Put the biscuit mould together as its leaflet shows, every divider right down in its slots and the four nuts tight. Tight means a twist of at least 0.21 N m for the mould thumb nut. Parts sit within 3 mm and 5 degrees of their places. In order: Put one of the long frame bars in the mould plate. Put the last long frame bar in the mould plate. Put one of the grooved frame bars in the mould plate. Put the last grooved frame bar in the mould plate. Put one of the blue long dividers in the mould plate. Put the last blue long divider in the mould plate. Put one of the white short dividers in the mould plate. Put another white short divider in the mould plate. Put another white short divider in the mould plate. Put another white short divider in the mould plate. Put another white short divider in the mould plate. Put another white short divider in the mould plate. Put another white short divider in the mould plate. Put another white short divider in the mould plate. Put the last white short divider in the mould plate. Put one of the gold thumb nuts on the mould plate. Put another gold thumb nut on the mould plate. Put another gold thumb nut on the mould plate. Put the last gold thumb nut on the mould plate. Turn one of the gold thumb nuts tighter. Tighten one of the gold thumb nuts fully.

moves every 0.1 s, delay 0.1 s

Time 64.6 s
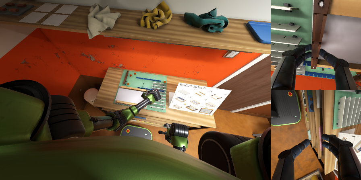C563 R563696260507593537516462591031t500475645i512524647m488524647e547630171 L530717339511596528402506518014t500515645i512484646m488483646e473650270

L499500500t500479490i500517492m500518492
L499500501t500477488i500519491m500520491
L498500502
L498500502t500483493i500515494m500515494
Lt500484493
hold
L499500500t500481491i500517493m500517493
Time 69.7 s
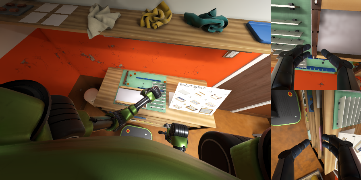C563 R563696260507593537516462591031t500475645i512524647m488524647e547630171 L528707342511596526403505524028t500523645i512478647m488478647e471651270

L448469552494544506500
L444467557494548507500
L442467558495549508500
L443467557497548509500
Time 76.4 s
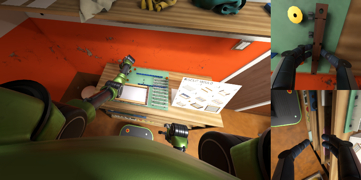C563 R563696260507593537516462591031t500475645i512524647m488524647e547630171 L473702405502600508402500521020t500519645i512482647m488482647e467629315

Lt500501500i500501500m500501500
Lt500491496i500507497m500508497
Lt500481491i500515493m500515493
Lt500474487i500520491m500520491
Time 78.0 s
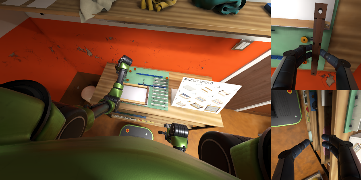C563 R563695260507593537516462591031t500475645i512524647m488524647e547630171 L468686384504600509402502520014t500516644i512485646m488485646e461643296

L481501424498499497500
L482503427
L484506433498499498500
L487510447
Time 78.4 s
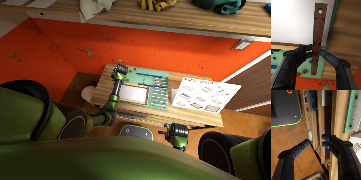C563 R563696260507593537516462591031t500475645i512524647m488524647e547630171 L462687362507599508402505519014t500516644i512485646m488485646e456652276

L492515465499499499500
L495516481
L498513492
hold
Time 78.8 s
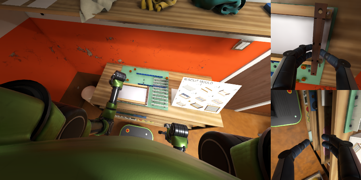C563 R563695260507593537516462591031t500475645i512524647m488524647e547630171 L460691351508599507402507519014t500516644i512485646m488485646e452654263

hold
L500501499t500477489i500520491
hold
hold
L496500499
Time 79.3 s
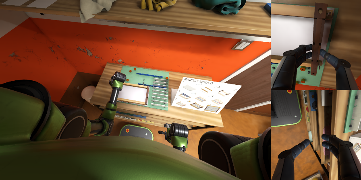C563 R563696260507593537516462591031t500475645i512524647m488524647e547630171 L460692351508599507402507519014t500516644i512485646m488485646e452654262

L491501500
L488501500501500501500
L488501501
L490500501
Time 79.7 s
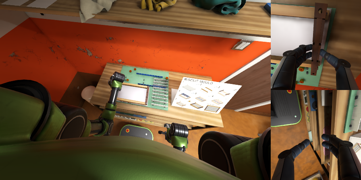C563 R563696260507593537516462591031t500475645i512524647m488524647e547630171 L457693351508599507402506518014t500516644i512485646m488485646e452654262

L493500501
L495500500
L497501500
L498503499
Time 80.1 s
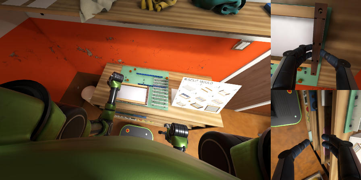C563 R563696260507593537516462591031t500475645i512524647m488524647e547630171 L455693351507599508402506519014t500516644i512485646m488485646e451654261

L499504499
L500506499
L500506500
L500505500
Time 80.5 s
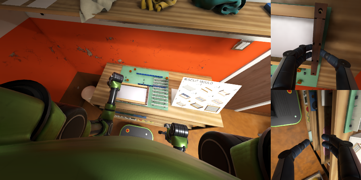C563 R563696260507593537516462591031t500475645i512524647m488524647e547630171 L455694351507599508402506519014t500516644i512485646m488485646e451654261

hold
L500501499
hold
hold
L500500499
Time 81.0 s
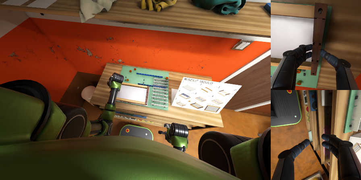C563 R563696260507593537516462591031t500475645i512524647m488524647e547630171 L455695351507599508402506519014t500516644i512485646m488485646e451654260

L500502500
L500504500
L500505500
L501504500
hold
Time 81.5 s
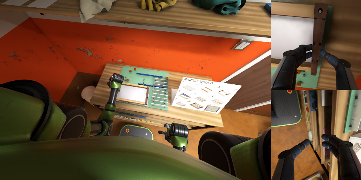C563 R563696260507593537516462591031t500475645i512524647m488524647e547630171 L455696351507599508402506519014t500516644i512485646m488485646e451654260

L501501500
hold
L499500499
L498500498
Lt500478490m500521490
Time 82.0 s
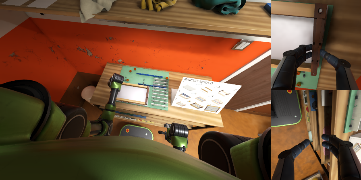C563 R563696260507593537516462591031t500475645i512524647m488524647e547630171 L455697351507599508402506519014t500516644i512485646m488485646e451654260

L499500499
L500501499
hold
L501502500
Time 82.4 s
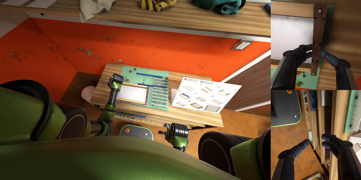C563 R563696260507593537516462591031t500475645i512524647m488524647e547630171 L455698351507599508402506519014t500516644i512485646m488485646e451654260

hold
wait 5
L499499500
hold
hold
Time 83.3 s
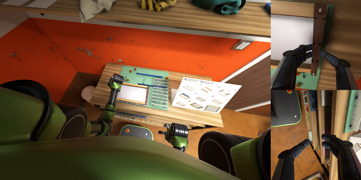C563 R563696260507593537516462591031t500475645i512524647m488524647e547630171 L455698351507599508402506519014t500516644i512485646m488485646e451654260

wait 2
L500501499
L500502499
L500504499
L500505500
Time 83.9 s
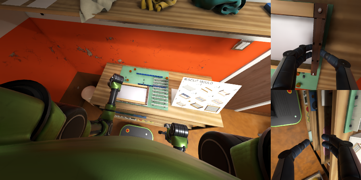C563 R563696260507593537516462591031t500475645i512524647m488524647e547630171 L455698351507599508402506519014t500516644i512485646m488485646e451654260

L500505500
L500505500
hold
L500502499
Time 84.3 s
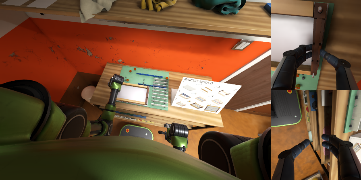C563 R563696260507593537516462591031t500475645i512524647m488524647e547630171 L455700351507599508402506519014t500516644i512485646m488485646e451654260

hold
hold
L500500500
Li500521490
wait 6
Lt500484494i500515494m500515494
Lt500495499i500505499m500505499
Lt500501500i500499500m500499500
Lt500502500i500498500m500498500
Lt500503499i500497499m500497499
hold
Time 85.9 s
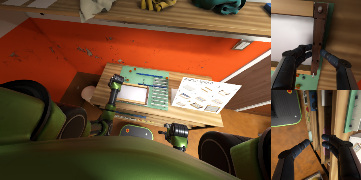C563 R563696260507593537516462591031t500475645i512524647m488524647e547630171 L455700352507599508402506519019t500519644i512483646m488483646e451654260

Li500498500m500498500
Lt500501501i500497501m500497501
L500497499t500501502i500497501m500497501
L500491499t500502501
L500482499t500502501i500498500m500498500
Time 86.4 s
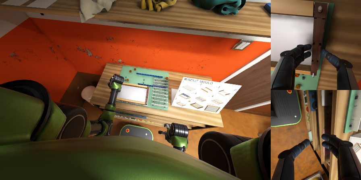C563 R563695260507593537516462591031t500475645i512524647m488524647e547630171 L455700352507599508402506519025t500521645i512480646m488480647e451654260

L500472499
L504467500500502500500
L518473503499509499500
L536483506498519498500
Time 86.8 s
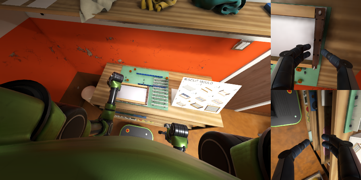C563 R563695260507593537516462591031t500475645i512524647m488524647e547630171 L455692351507599508402506519028t500523645i512478646m488478647e451654261

L555491510497529497500
L569496512496536496500
L578497514495540496500
L582498514495542496500
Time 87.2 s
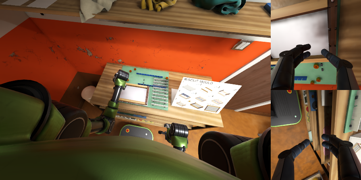C563 R563695260507593537516462591031t500475645i512524647m488524647e547630171 L471689354511599502412509547028t500523646i512478646m488478647e454654265

L584497514494543496500
L584497514494543497500
L585497514494544497500
L585498514494544498500
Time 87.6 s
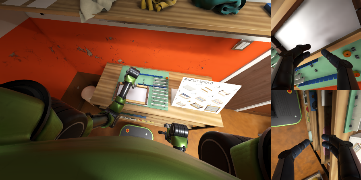C563 R563696260507593537516462591031t500475645i512524647m488524647e547630171 L497688359512599489441516579028t500523646i512478646m488478647e460652275

L585498514494544499500
L584498514494543500500
L582498514494541500500
L576500513494538500500
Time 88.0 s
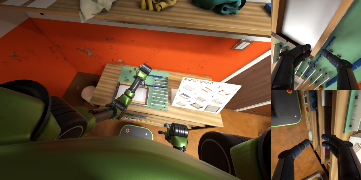C563 R563696260507593537516462591031t500475645i512524647m488524647e547630171 L522688363505597478483523596028t500523646i512478646m488478647e472645287

L561504510496531500500
L543508506497522500500
L524507503499513500500
hold
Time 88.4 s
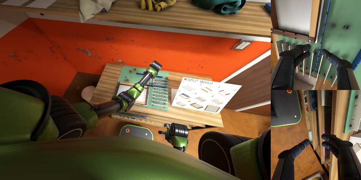C563 R563696260507593537516462591031t500475645i512524647m488524647e547630171 L540690366496596473514528595028t500523646i512478646m488478647e485636297

L503501500
hold
hold
Lt500499500i500501500m500501500
Lt500495500i500509500m500505500
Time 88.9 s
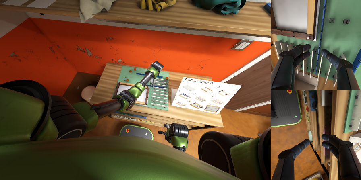C563 R563696260507593537516462591031t500475645i512524647m488524647e547630171 L543690366495596473517528595028t500523646i512478646m488478647e487634298

Li500510500
Lt500495500i500505500m500505500
Lt500495500i500504500m500505500
Lt500495500m500505500
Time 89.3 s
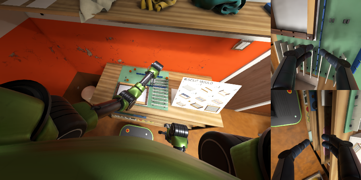C563 R563696260507593537516462591031t500475645i512524647m488524647e547630171 L542690366495596473517527595017t500518646i512486647m488483647e487634298

Lt500497499i500503499m500502499
Lt500492497i500507498m500506498
Lt500497499i500502499m500502499
L499504500t500495498i500504499m500504499
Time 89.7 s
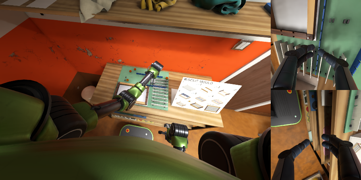C563 R563696260507593537516462591031t500475645i512524647m488524647e547630171 L542690366495596473517527595007t500512644i512489646m488487646e487634298

L499510500t500503502i500497501m500499501
L499516501
L499520501
L499520501
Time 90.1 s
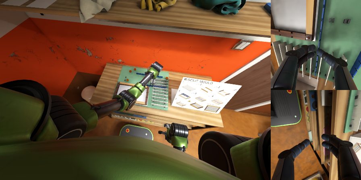C563 R563696260507593537516462591031t500475645i512524647m488524647e547630171 L542693366495596473517528595005t500512645i512490646m488489646e487634298

L499519500
L499516499
L500514499
L499510499
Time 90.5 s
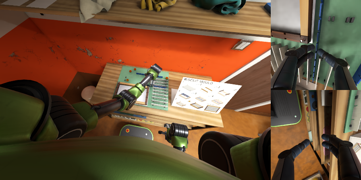C563 R563696260507593537516462591031t500475645i512524647m488524647e547630171 L542699367495596473517528595007t500513646i512489646m488488646e487633299

hold
hold
L499501499
hold
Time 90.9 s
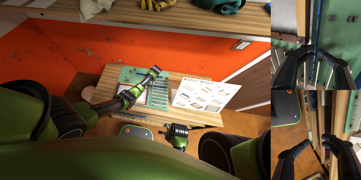C563 R563696260507593537516462591031t500475645i512524647m488524647e547630171 L542701367495596473517528595007t500513646i512489646m488488646e487633299

hold
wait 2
Lt500495500i500504501m500504501
Li500504500m500504500
Lt500495500i500505500m500505500
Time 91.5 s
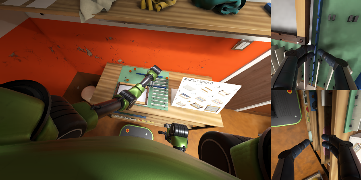C563 R563696260507593537516462591031t500475645i512524647m488524647e547630171 L542702367495596473517528595006t500512646i512489647m488489647e487633299

Lt500499499i500501499m500501499
Lt500491496i500507497m500507497
Lt500484491i500512494m500512494
L499497500t500485492i500511495m500511495
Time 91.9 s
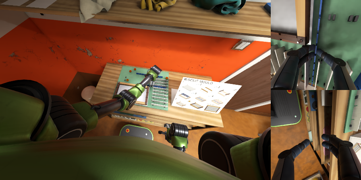C563 R563696260507593537516462591031t500475645i512524647m488524647e547630171 L542702367495596473517528595000t500509645i512492646m488492646e487633299

L499487500t500487493
L498475499
L493461497
L483454494502500499500
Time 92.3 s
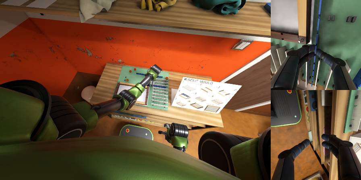C563 R563696260507593537516462591031t500475645i512524647m488524647e547630171 L542699367495596473517527595000t500507644i512492646m488492646e487634299

L463461488503500499500
L443474481505500499500t500486493i500512495m500512495
L428487477506500499500t500484492i500514494m500514494
L421495474507500499500t500482490i500516493m500516493
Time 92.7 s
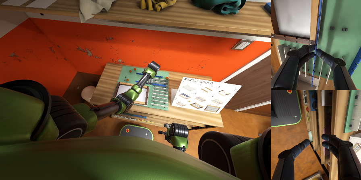C563 R563696260506593537516462591031t500475645i512524647m488524647e547630171 L534687365496597476517524596000t500507644i512492646m488492646e480640293

L418498474508500499500m500515493
L419500474508500499500i500515493
L424503475507500500500
L433507477506500500500
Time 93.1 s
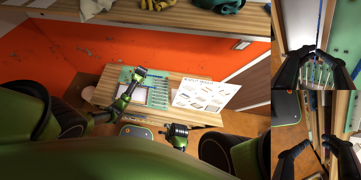C563 R563696260507593537516462591031t500475645i512524647m488524647e547630171 L511686357498599484517516597000t500507644i512493646m488493646e465650278

L452513483
L470516490503500500500
L486514495t500488494i500510495m500510495
L494510498
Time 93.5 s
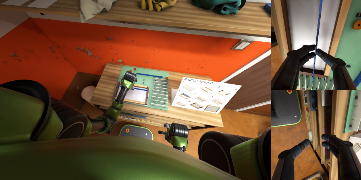C563 R563695260507593537516462591031t500475645i512524647m488524647e547630171 L494689352498599490517511598000t500507644i512493646m488493646e456654265

hold
hold
hold
hold
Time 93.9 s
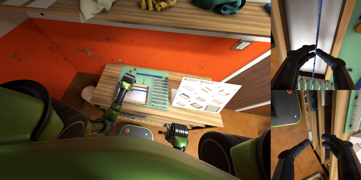C563 R563696260507593537516462591031t500475645i512524647m488524647e547630171 L492692352498600490517510598000t500507644i512493646m488492646e454654263

hold
L500502500498500500500
L500504500
L500506500498500500500
L499507500
L499507499
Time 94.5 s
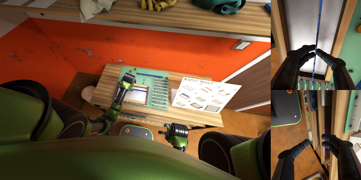C563 R563696260507593537516462591031t500475645i512524647m488524647e547630171 L492693352498599489517511598000t500507644i512493646m488492646e455654264

L499507499
L500507499
L500507500
L500508500
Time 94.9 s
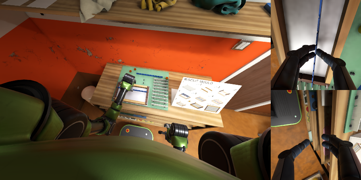C563 R563696260507593537516462591031t500475645i512524647m488524647e547630171 L492695352498599488517512598000t500507644i512493646m488492646e455654264

L500508499
L500507499
L500507499
L500507500
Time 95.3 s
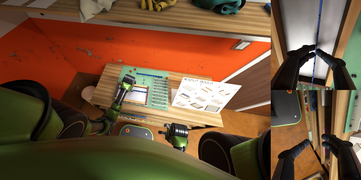C563 R563696260507593537516462591031t500475645i512524647m488524647e547630171 L492698352498599488517512598000t500507644i512493646m488492646e454654264

L499507500
hold
hold
L500501499t500487494i500512495m500512495
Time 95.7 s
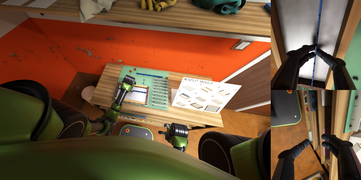C563 R563696260507593537516462591031t500475645i512524647m488524647e547630171 L492700352498599488517512598000t500507644i512493646m488492646e454654263

Lt500485492i500513494m500513494
Lt500483491i500515493m500515493
Lt500482491
Lt500487494i500511495m500511495
Lt500496499i500503499m500503499
